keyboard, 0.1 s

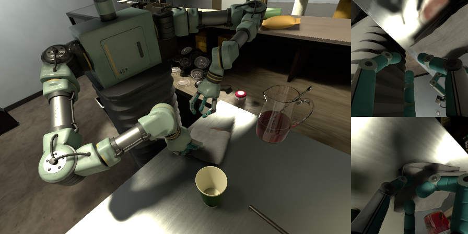R -42 575 426, 21 95 22, 65 -30 69, 10, tips 0 0 147, 17 10 109, -17 10 108. L 29 517 576, -39 91 -12, 63 17 -76, 34, tips 0 25 146, 22 -13 146, -21 -13 147. Camera 1519, -10 68 73, 99 15 0

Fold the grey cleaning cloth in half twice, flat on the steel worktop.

R> a1 f2 s1
